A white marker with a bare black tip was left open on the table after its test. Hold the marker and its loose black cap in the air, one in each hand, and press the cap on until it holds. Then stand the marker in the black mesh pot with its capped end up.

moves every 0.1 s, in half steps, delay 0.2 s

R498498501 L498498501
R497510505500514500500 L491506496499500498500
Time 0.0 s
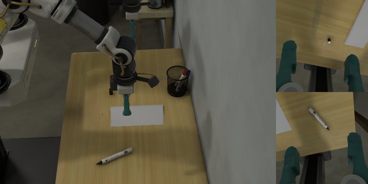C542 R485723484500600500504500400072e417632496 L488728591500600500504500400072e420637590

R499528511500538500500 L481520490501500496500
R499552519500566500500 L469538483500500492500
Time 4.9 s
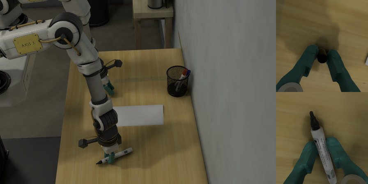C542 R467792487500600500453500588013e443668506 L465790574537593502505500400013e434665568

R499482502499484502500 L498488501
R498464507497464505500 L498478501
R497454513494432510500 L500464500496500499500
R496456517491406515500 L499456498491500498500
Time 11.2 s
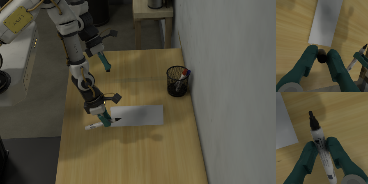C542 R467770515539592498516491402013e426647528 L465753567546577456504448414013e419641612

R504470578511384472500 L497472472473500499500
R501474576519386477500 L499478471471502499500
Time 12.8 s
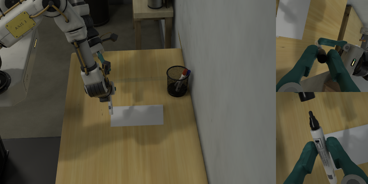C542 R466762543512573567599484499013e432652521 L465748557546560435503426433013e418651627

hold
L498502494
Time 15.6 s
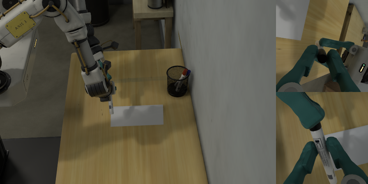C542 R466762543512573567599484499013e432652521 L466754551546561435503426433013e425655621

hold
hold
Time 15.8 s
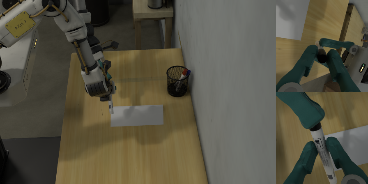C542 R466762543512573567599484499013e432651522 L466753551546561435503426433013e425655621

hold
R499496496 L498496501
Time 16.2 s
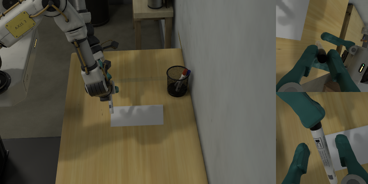C542 R466761543512573567599484499039e432651522 L466753551546560435503426433013e424655622

R491468432486502502500 L532460521533504500500
R492470411476502502500 L557452522550506502500
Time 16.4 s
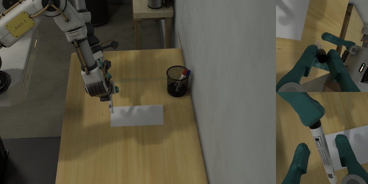C542 R466761542512573567599484499039e431651521 L466753552546561436503426432013e424654621

R492480399470502504500 L583448518560504501500
R491490393469502502500 L600450511560504501500
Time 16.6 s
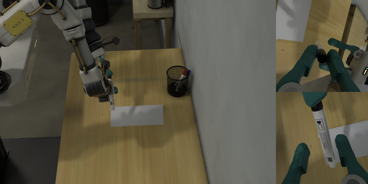C542 R466758537512575565599484500039e430648520 L468750554545566440502432427013e422648619

R487500392470502504500 L614452508558504500500
R485504394472502503500 L619454504556504500500
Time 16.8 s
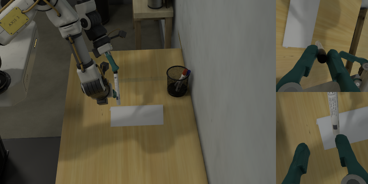C542 R465756528512581558599485500039e428644518 L475745556544576453501447415013e419641610

R484506405476502502500 L618460502556504500500
R483508418480502501500 L620464502556504500500e543542427
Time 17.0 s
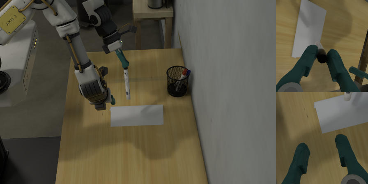C542 R464756516512587548599486501039e427643516 L488740557542585470499467406013e421638597

R484508438486502502500 L620470502558504500500e552564431
R488506455490502501500 L621474504562504499500e558586427
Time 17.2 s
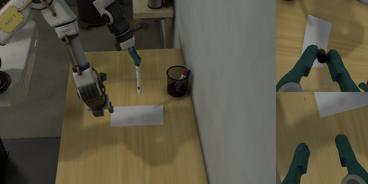C542 R463756507512590541599487501039e427643515 L499737557541590484498484401013e424641590

R492502475 L607484505562504499500
R495500489 L589492508560504499500
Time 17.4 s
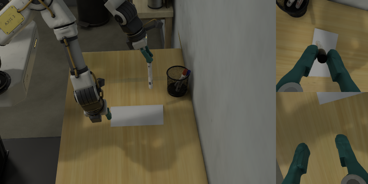C542 R461757502512592538599487501039e428643515 L507735557541591496497497400013e427644588

L560502509545504499500e526592423
L539506506531504498500e510572433
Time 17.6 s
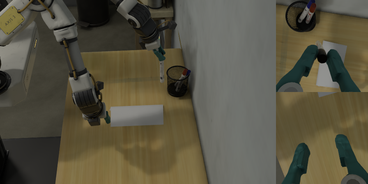C542 R461757499512592536599487501039e428643514 L520733557540590517495521402013e434658578

L519502501
L506500500508502498500
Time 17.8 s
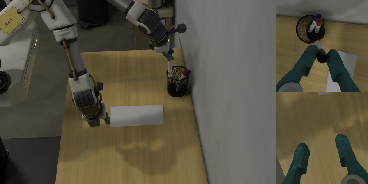C542 R461757499512593536599487501039e428643514 L525733558540588527494532405013e435662574

R499498502
hold
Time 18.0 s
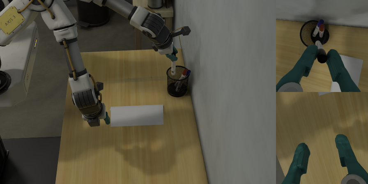C542 R461757499512593536599487501039e428643514 L527733558541586532493538408013e435667569

hold
hold
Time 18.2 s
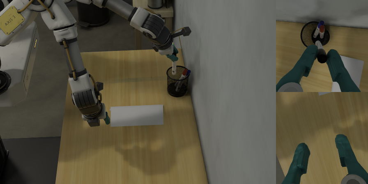C542 R461757499512593536599487501039e428643514 L527734558541585532493538408013e435667569

hold
R497498503
L497500503
hold
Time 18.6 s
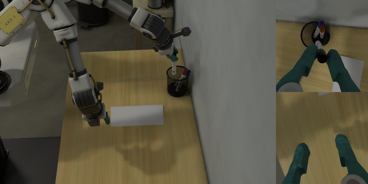C542 R461757499512593536599487501039e428643514 L527734558541585532493539408013e435667569

hold
hold
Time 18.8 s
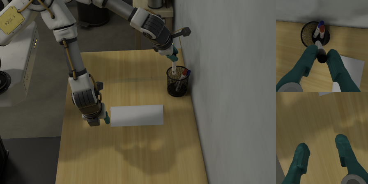C542 R461757499512593536599487501039e428643514 L527734558541585532493539408013e435667569

L498514509
L500534516
L503562526
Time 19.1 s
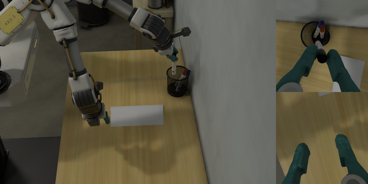C542 R461757499512593536599487501039e428643514 L527734559541585532493539408013e435667569

L504576530
L500586533501500498500
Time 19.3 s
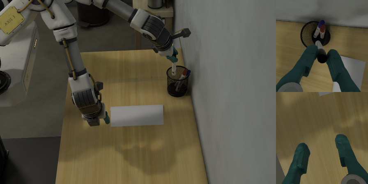C542 R460757499512593536599487501039e428643514 L528738560541585533493539408013e436670570

L497586530503500495500
L496574524503502495500
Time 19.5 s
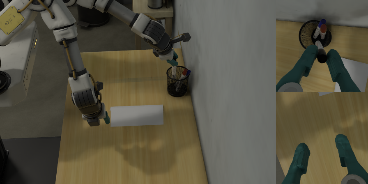C542 R461757499512593536599487501039e428643514 L528744562541585533493539408013e437672570

L496558517503502497500
L497538513
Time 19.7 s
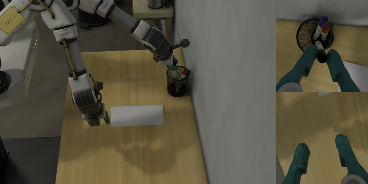C542 R461757499512593536599487501039e428643514 L528754566542584534494540408013e438678570

L498522509
L498508507501500498500
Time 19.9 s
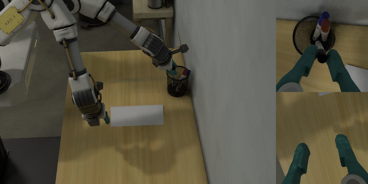C542 R461757499512593536599487501039e428643514 L528758567543584534493540409013e438679570

L497502503
hold
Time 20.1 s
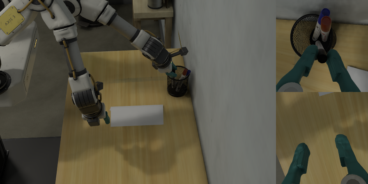C542 R461757499512593536599487501039e428643514 L528761568543583534493541409013e438681570

hold
hold
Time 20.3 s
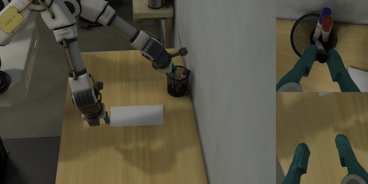C542 R461757499512593536599487501039e428643514 L528762568544583535494542409013e438681570

hold
hold
L498496501
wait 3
L498498501500500500517
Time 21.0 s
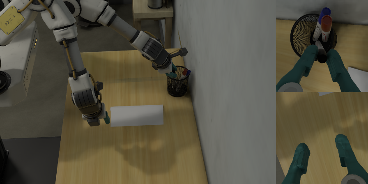C542 R461757499512593536599487501039e428643514 L528761568544583535494542409013e438681570

hold
hold
hold
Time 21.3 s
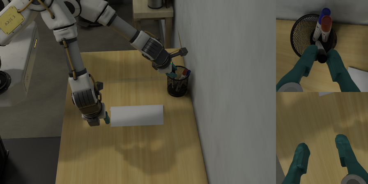C542 R461757499512593536599487501039e428643514 L528761568544583535494542409013e438682570

hold
hold
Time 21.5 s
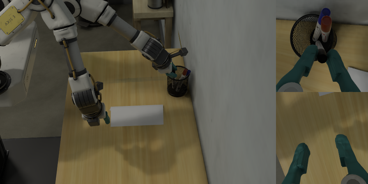C542 R461757499512593536599487501039e428643514 L528761568544583535494542409019e438682570

L495488497
L496472491
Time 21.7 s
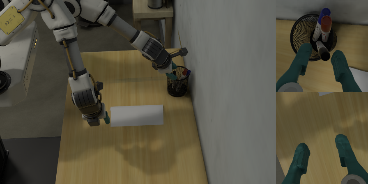C542 R461757499512593536599487501039e428643514 L528761568544583535494542409030e438682570

L488448487
L477428491
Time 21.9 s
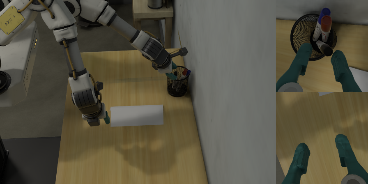C542 R461757499512593536599487501039e428643514 L528761568544583535493542409030e438681570

L459428511
L444444539
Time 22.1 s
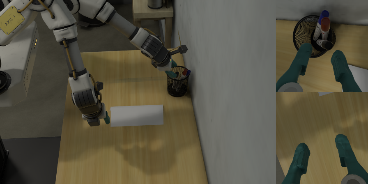C542 R461757499512593536599487501039e428643514 L527756566544583535494541409030e438678569

L434468565
L433486577
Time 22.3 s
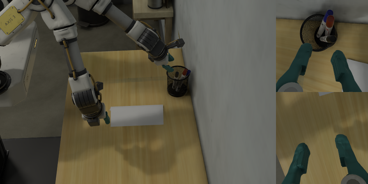C542 R461757499512593536599487501039e428643514 L523749567544583535494541409030e436669569

L437494576
L447498565
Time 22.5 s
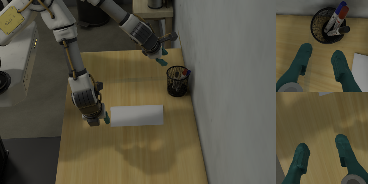C542 R460757499512593536599487501039e428643514 L517747573544583535493541409030e433660570

L463500547
L480500526
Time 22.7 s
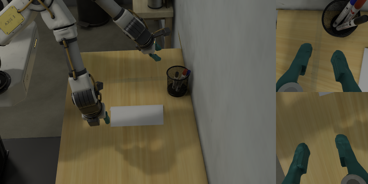C542 R461757499512593536599487501039e428643514 L512746580544583534494541409030e430653571

hold
hold
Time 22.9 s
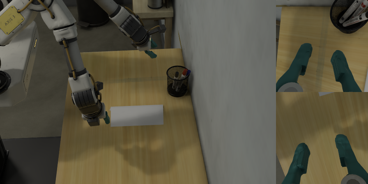C542 R460757499512593536599487501039e428643514 L509746584544583535494541409030e428650572

hold
hold
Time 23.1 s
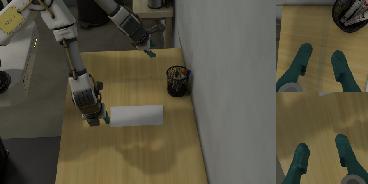C542 R461757499512593536599487501039e428643514 L508746584544583535494541409030e428650572

hold
hold
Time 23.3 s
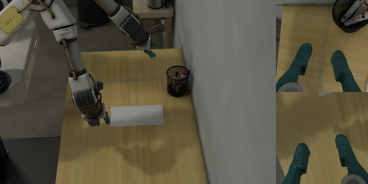C542 R461757499512593536599487501039e428643514 L508746584544583535494542409030e428650572

hold
hold
